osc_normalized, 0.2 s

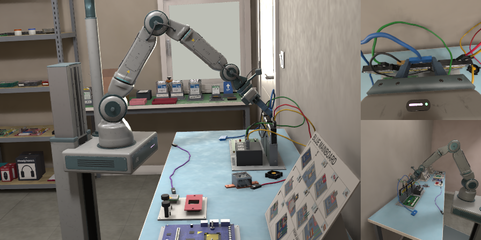R 675 150 190, 67 12 -73, 18 -98 0, 56. Base. Camera 811 -1696 571, -26 94 -22, 97 25 -5

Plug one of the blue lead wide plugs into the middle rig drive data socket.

[0.000, 0.002, -0.031, 0.007, 0.003, 0.000, 0.16, 0.000, 0.000, 0.000]
